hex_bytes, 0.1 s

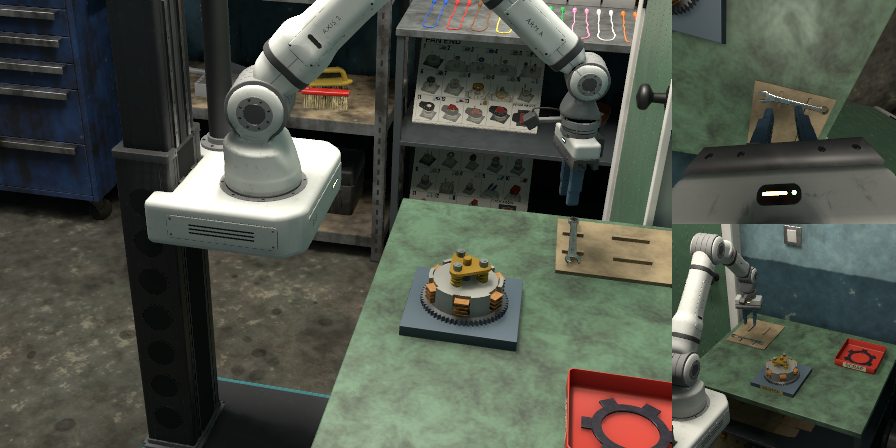R 428 759 1472, -1 100 0, -10 0 100, 30. Base. Camera 890, 0 49 87, 100 -1 0

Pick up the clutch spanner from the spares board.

78782987480180A55BBAB800800800
